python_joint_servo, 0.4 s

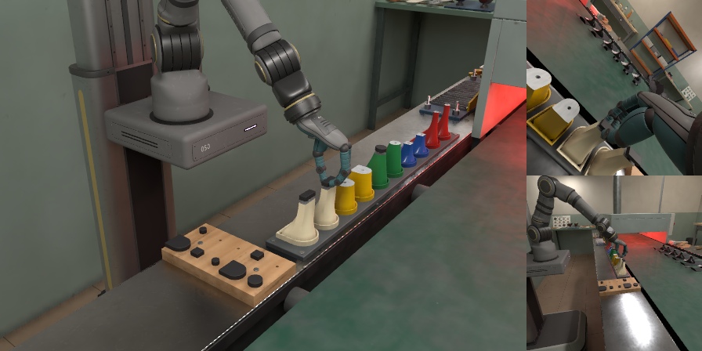R joints 31 23 16 111 22 12 -40, 532 -98 860, 2 -2 -100, 100 2 2, 8, tips 13 27 105, 21 48 105, 5 47 104. Torso joints 483. Base. Camera 966 -828 1277, -56 70 -44, 78 62 0
arm.servo_j([0.545, 0.401, 0.288, 1.934, 0.383, 0.201, -0.690])
arm.gripper.move(0.008)
arm.move_thumb(0.013, 0.027, 0.105)
arm.move_index(0.021, 0.048, 0.105)
arm.move_middle(0.005, 0.047, 0.104)
torso.move(0.483)
base.move(0.000, 0.000, 0.000)

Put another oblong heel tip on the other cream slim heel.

arm.servo_j([0.539, 0.394, 0.281, 1.932, 0.379, 0.213, -0.683])
arm.gripper.move(0.015)
arm.move_thumb(0.013, 0.023, 0.104)
arm.move_index(0.021, 0.052, 0.105)
arm.move_middle(0.005, 0.051, 0.105)
